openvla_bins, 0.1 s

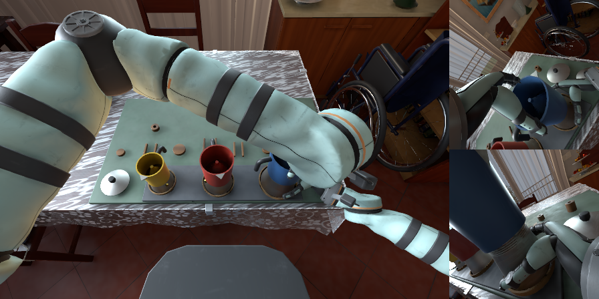R 160 76 540, -97 13 19, -1 -85 52, 81, tips 13 -17 100, 18 95 100, 4 96 102. L 148 9 419, -2 51 86, -26 83 -49, 81, tips 13 12 103, 18 -93 101, 4 -92 103. Head 0 49. Camera 1319, 0 -52 -85

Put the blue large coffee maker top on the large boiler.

128 128 128 128 128 128 254 128 128 128 128 128 128 128 128 128 129 128 129 125 125 130 243 128 128 128 128 128 128 128 128 128 128 128
